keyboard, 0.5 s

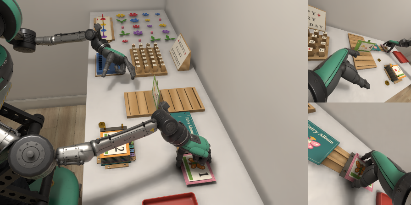R 139 703 587, 1 100 -1, 99 -1 16, 59, tips 14 -2 125, 14 98 125, 6 45 63, -10 43 56, -22 42 51. L -134 631 973, 7 48 -87, -98 -12 -14, 96, tips 15 12 123, 24 -106 124, 6 -106 125, -10 -41 66, -22 -40 59. Base. Camera 719, 1 62 78, 100 -2 0

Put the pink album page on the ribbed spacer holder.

R> z5 thumb -1 -42 3 index -2 42 0
